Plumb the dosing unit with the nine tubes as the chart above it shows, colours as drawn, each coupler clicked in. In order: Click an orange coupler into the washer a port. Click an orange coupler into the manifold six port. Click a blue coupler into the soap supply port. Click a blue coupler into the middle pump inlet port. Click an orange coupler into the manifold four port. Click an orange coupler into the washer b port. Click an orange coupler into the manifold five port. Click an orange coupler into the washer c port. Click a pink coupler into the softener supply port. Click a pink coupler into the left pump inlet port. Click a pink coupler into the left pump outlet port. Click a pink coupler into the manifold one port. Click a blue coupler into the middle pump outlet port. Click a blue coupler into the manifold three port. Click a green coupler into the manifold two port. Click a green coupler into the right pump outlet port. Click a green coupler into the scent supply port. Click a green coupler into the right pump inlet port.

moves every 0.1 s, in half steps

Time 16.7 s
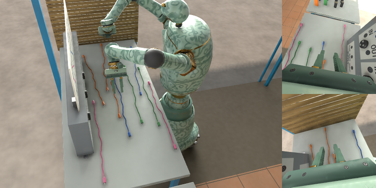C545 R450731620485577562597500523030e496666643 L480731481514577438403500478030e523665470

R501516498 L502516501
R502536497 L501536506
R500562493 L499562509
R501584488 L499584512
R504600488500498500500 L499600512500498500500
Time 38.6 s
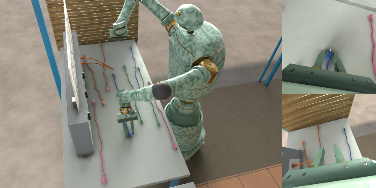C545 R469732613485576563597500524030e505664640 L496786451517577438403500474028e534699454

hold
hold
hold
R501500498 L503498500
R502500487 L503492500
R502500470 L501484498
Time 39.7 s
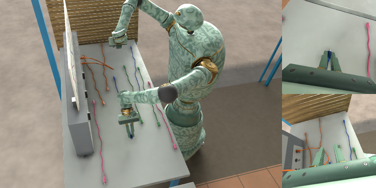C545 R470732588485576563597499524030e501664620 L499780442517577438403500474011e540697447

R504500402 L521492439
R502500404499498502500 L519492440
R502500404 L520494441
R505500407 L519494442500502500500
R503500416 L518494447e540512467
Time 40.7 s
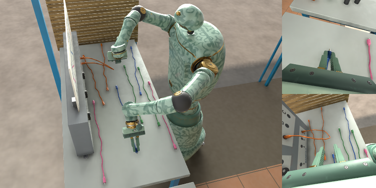C545 R470732554483577562597500526030e505671585 L506778421516577438403500475011e555697435

hold
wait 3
R500500503 L499498502
hold
hold
hold
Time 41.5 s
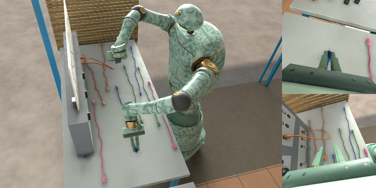C545 R470732554483577562597500526030e504671585 L506778421517577438403500475011e554697435

R501514498
R501536496
R501562491
R503584490e477560488
R504600488e477574484 Le500500500
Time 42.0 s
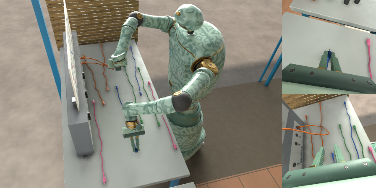C545 R470748552484577562597500526030e501679583 L506778421516577438403500475011e554697435

R505606486500500500500e481580482
R505600486e490574476
R504596488e495570479
R503572490
R502548494
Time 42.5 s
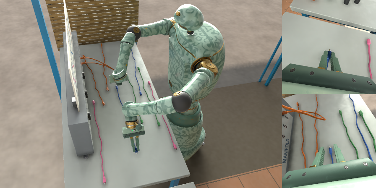C545 R471772549484576563597500525030e498699577 L506778421516577438403500475011e554697435

R502522497
R503506500
R502500501
hold
hold
hold
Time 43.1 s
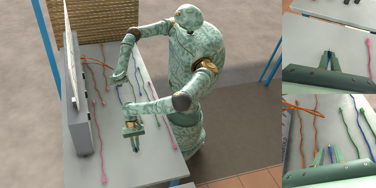C545 R471774549484577562597500525030e498701577 L506778421517577438403500475011e554697435

R499510502
R498524503
R498534503500502500500
R498538503
R499534502
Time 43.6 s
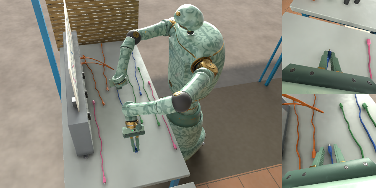C545 R471781549484576563597500524030e499706576 L506778421516577438403500475011e554697435

R502528501
R502520501
R500514500e500518503
Re499514504
R502502501
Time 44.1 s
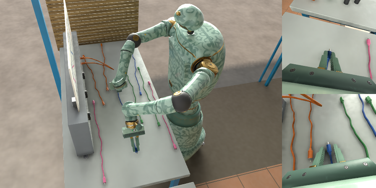C545 R470787549484577562597500525030e499711576 L506778421517577438403500475011e554697435

hold
hold
R502498501500500500469
hold
hold
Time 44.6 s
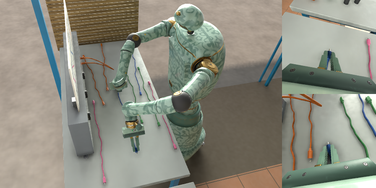C545 R471787550484576562597500525012e499711576 L506778421517577438403500475011e554697435

hold
R500498500 L502496501
R500488500 L502488501
R500476500 L500478500
R500462500500496500500 L499462502500504500500
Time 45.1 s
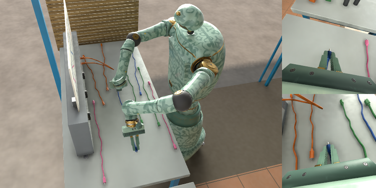C545 R470783549484577562597500525011e499709576 L506775421516577438403500475011e555695435

R500450497500488500500 L499448504500510500500
R500440493500478500500 L498440506500516500500
R500438490500472500500 L497440508500522500500
R499440492500468500500 L492440511500526500500
R497442493501468498500 L491442516500528500500
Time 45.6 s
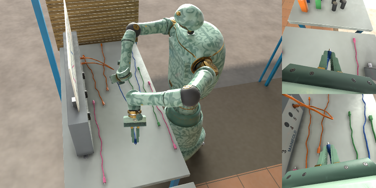C545 R470767547469577556588500548011e498695580 L504758423503577436400500495011e562686434

R498442496500468500500 L489446529500530500500
R500444503500468500500 L489454543500530500500
R501446508500468500500 L486458554500532500500
R500446510500468500500 L485462563500534500500
R499446512500468500500e500456542 L483462569500534500500
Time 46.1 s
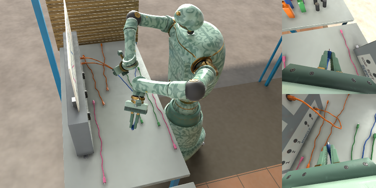C545 R470752548453577544568500573011e498681588 L500747437484577438403500526011e566678435

R501448513501470498500e499462546 L483462569500534500500
R501448513501470498500 L484464567500534500500
R502448511500470500500 L484464567502534501500
R502450511500470500500 L485464566502534501500
R502454511500472500500 L487468560500530500500
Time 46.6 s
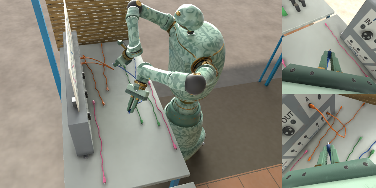C545 R470738551443577528544500590011e499670601 L496737456465577446417500555011e565672438

R501464508500480500500 L490476545501522498500
R500476503500488500500 L494484530500516500500
R500488500502494501500 L498494513
L499498504502502501500
R502500501500500500500
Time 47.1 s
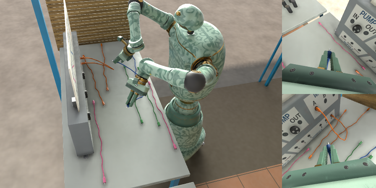C545 R470734552440576524536500593011e501666606 L495734461460577450422500563011e565670439

hold
hold
B503505500
B508515500
B514525500
B518533500
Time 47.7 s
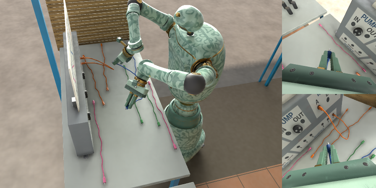C545 R468734546440577523536500593011e499666600 L493734455459577450422500563011e563670433

B520536500
B520536500
B518533500
B515527500
B510518500
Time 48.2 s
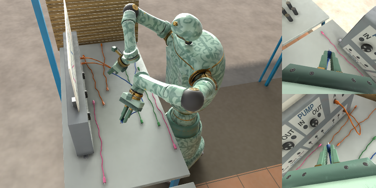C545 R463734525440576524537500593011e494666579 L488734434460577451422499563011e558670412

hold
hold
hold
hold
hold
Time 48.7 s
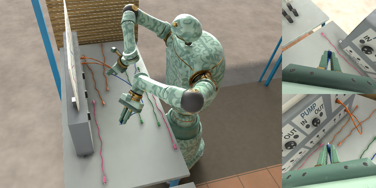C545 R463734524440577523536500593011e493666578 L488734433460577450422500563011e558670411

hold
hold
hold
hold
hold
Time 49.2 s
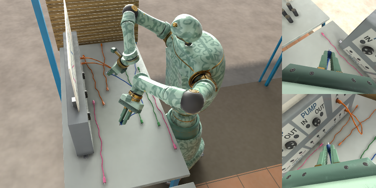C545 R463734523440576524536500593011e493666577 L487734432460577450422500563011e558670410

hold
hold
R503498495500494500500 L500500507500506500500
R508496486500488500500 L497502515500512500500
R512492477500480500500 L494506523500520500500
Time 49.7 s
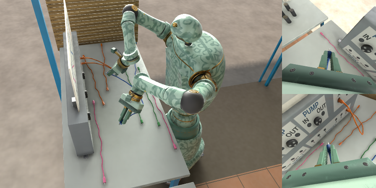C545 R463734522439577521532500595011e493666577 L487734434457577452425500566011e558670410

R516490467500472500500 L491510533500528500500
R518490464500466500500 L491510537500534500500
R519490462500464500500 L490510542500536500500
R521490461498464499500 L490512542502536501500
R521490461498464499500 L490512542502536501500
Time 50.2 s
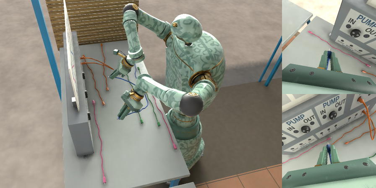C545 R468731512436577501502500600011e494665578 L484738444445577467449500586011e558673409

R521490461500466500500 L491512540500534500500
R518490464500468500500 L488516538500532500500
R509494470498474499500 L479528527500526500500
R498498479498482499500 L469540512502518501500
R488502486500490500500 L460552501
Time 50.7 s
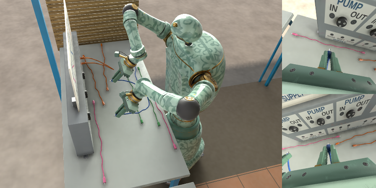C545 R471729503438577484476500597011e493666579 L479745452438577483473500596011e554678408

R483504490 L455562490500502500500
R480504493 L452566488
R479504495 L452564485500500500500
R479506495 L453562486
R481506496 L458558487
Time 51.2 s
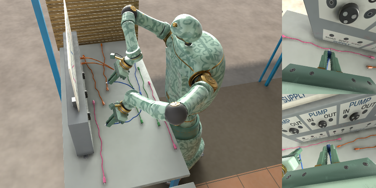C545 R465731501438577484474500597011e492668578 L465762449439577483474500597011e544689410

R487502498 L468544490
R492500497 L480528493
L491512499
hold
R502498501
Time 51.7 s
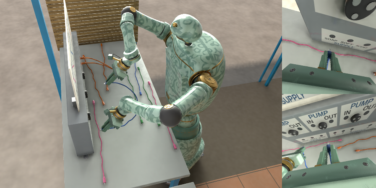C545 R463731500438577484474500597011e491669578 L460769448438577483474500597011e540694412

hold
L501498498
hold
L501498498
R503500500 L501498498
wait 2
R500498500
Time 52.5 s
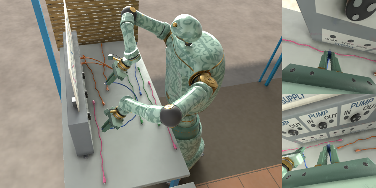C545 R463732500438577484474500597011e491669578 L460769447438577483474500597011e540694412

hold
L494498498
L479500495
L467500491
L463498491
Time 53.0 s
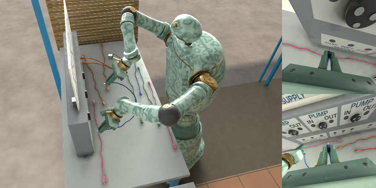C545 R463732500438577484474500597011e491669578 L455769446439577483474500597011e539695413

L464498492
L470498494
L476498495
L479498495
L479498495
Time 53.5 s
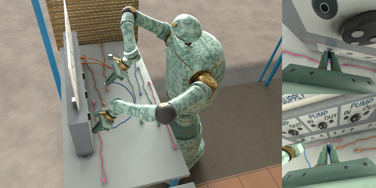C545 R463731500438576483474500597011e491669578 L448769445439578484475500597011e535696416

L477498488
L470498486
L466498486
L464498484
hold
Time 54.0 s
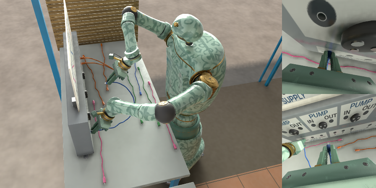C545 R464731500438576483474500597011e491669578 L446769444441579485475500597011e534696418

L484498488
L502498494
L511498498
L511498498
L510498500
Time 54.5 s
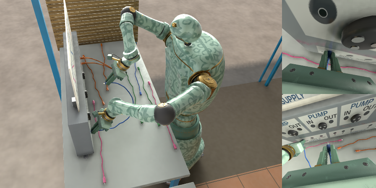C545 R463732500438577484474500597011e491669578 L446769444438577484475500597011e535696416

hold
hold
hold
L506498499501498498510
L504496498
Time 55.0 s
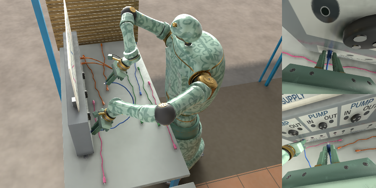C545 R463732500438577483474500597011e491669578 L447769444438577484474500597021e535696416

L509486501
L520474507
L539450511
L554430514
R503498500 L562422517
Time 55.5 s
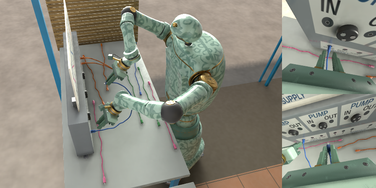C545 R463731500438577483474500597011e491669578 L456757446438577484474499597021e541689413

R502498494 L564420516498498499500
R499500474 L557430506498492499500e541448490
R494502454 L549444493500484500503e534454497
R486506434 L538460478500474500500e522468501
R476512424 L528472468501466498500
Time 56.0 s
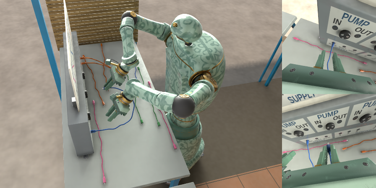C545 R461732491438577484475500597011e492671569 L469742446440577476463500593024e551677411

R461520438 L521478463501462498500
R451528458 L522482462498462499503
R459524478 L522482462498462499500
R471518489499498502500 L522480462498462499500
R485508497 L524480463497462500500
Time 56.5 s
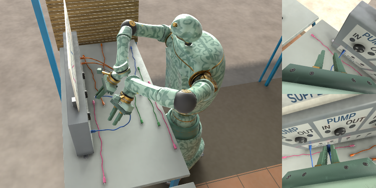C545 R450739480438577484474500597011e492680559 L475736434454577455430500572027e552672413

R496502499 L523480465499462502500
L523480465500462500500
L523482467498464499503
L519486474498472499500
L513490482500480500500
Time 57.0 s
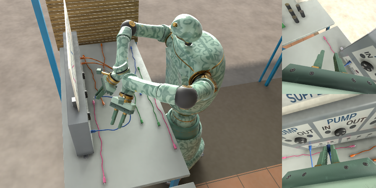C545 R450739480438576483474500597011e491680559 L481732426470577443412500547030e552668415

L507494490500488500500
L503498495
hold
hold
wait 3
L500500503
